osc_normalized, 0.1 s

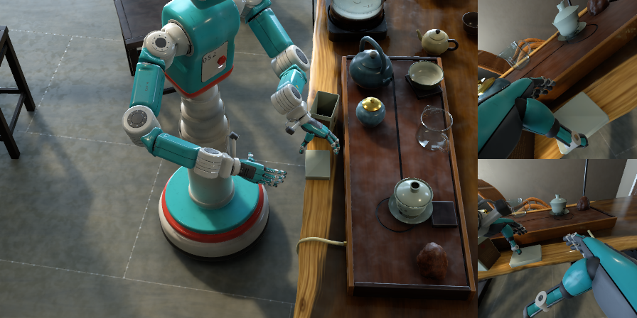R 450 -131 97, -15 83 -54, 98 17 0, 63, tips 10 -21 73, 14 83 73, 3 84 74, -8 83 72, -20 80 58. L 491 6 63, 30 -23 -92, -73 -68 -6, 63, tips 10 13 79, 14 -74 79, 3 -75 80, -9 -75 78, -19 -73 64. Camera 1286 -874 1507, -49 39 -78, 66 75 -4

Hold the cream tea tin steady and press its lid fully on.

[0.000, 0.000, 0.000, 0.000, 0.000, 0.000, -1.00, 0.000, 0.000, 0.000, 0.000, 0.000, 0.000, 0.000, 0.000, 0.000, 0.000, 0.000, 0.000, 0.000, 0.000, 0.000, 0.002, -0.004, -0.029, 0.011, 0.008, 0.019, -1.00, 0.000, 0.000, 0.000, 0.000, 0.000, 0.000, 0.000, 0.000, 0.000, 0.000, 0.000, 0.000, 0.000, 0.000, 0.000]
